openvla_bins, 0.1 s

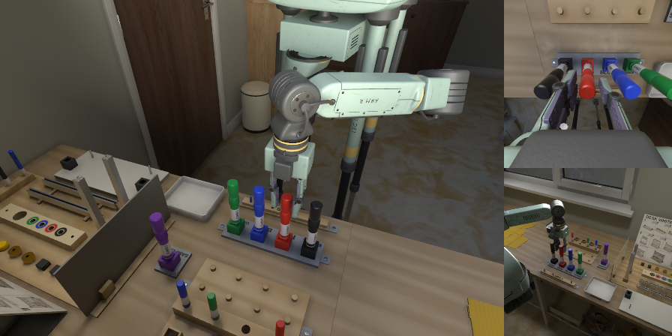R 74 73 647, 2 78 62, -92 -23 31, 37. Base. Camera 1355, -2 -78 -62

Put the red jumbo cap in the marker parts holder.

128 128 128 128 128 128 0 128 128 128
